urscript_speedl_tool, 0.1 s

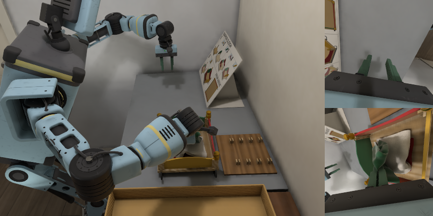R 46 626 716, 1 76 66, -2 66 -76, 3. L -16 601 1223, 0 100 0, -100 0 2, 40. Base. Camera 1527, -4 58 81, 100 7 0

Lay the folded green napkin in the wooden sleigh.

speedl(in_tool([0.001, 0.070, 0.009, 0.05, 0.00, -0.01]), a=5) # right
rq_move(255) # right
speedl(in_tool([0.000, 0.000, 0.000, 0.00, 0.00, 0.00]), a=5) # left
rq_move(163) # left
set_base([0.000, 0.000, 0.00])
